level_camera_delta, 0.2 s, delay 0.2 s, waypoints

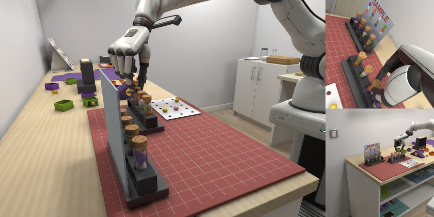R -91 158 641, -1 100 -2, -49 -2 -87, 9, tips 22 44 176, 22 85 178, 9 64 89, -14 60 80, -31 59 73. Camera 277, -1 35 94, 100 2 0

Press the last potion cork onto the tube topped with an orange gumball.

R500510501501500501491t504528491i505472489m500500500r500501499l501500500
